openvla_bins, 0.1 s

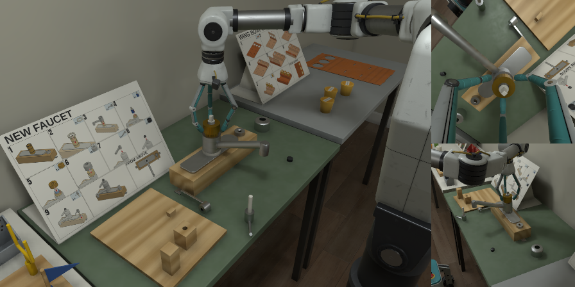R -12 -55 1073, -2 83 55, -92 -23 32, 60, tips 0 -37 199, 31 18 199, -32 18 199. Base. Camera 718, 0 -83 -56

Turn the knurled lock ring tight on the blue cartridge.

128 128 128 128 128 128 84 128 130 128 127 127 128 129 128 128 128 128 128
